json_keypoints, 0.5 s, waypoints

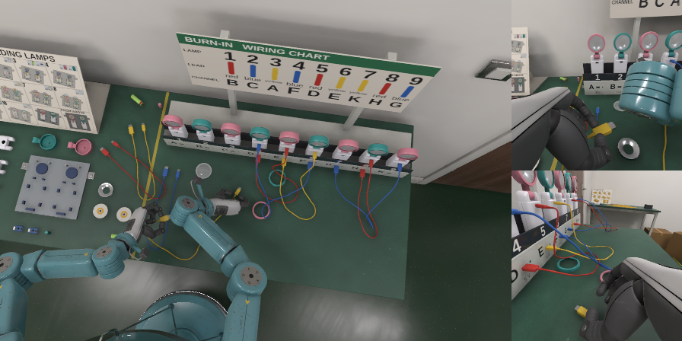R 595 -177 29, 57 -15 -81, -26 -97 0, 12, tips 17 28 106, 18 66 108, 6 44 74. L 476 25 119, 20 -58 -79, -94 -33 0, 4, tips 18 -32 106, 18 -60 108, 7 -44 65. Base. Camera 355 -265 1357, 24 2 -97, 13 -99 1
{"right": {"points": [527.4, -158.8, 126.0, 599.6, -161.9, 28.8, 591.2, -193.0, 28.9], "thumb": [17.4, 27.8, 106.5], "index": [17.6, 66.2, 107.8], "middle": [6.3, 43.8, 74.3]}, "left": {"points": [451.1, 94.6, 213.4, 464.1, 20.6, 119.1, 487.1, 28.8, 119.0], "thumb": [18.2, -32.5, 106.2], "index": [18.2, -59.7, 107.5], "middle": [6.6, -44.2, 64.9]}, "base": [0.0, 0.0, 0.000]}

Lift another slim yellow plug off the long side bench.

{"right": {"points": [551.0, -162.3, 92.9, 623.0, -168.8, -4.2, 613.1, -199.5, -4.1], "thumb": [17.5, 27.7, 106.5], "index": [17.5, 66.1, 107.7], "middle": [6.2, 43.7, 74.8]}, "left": {"points": [451.4, 94.5, 214.4, 465.5, 21.0, 120.0, 486.2, 28.4, 119.9], "thumb": [18.1, -33.5, 105.4], "index": [19.5, -56.4, 105.8], "middle": [6.6, -44.2, 64.5]}, "base": [0.0, -0.2, 0.000]}
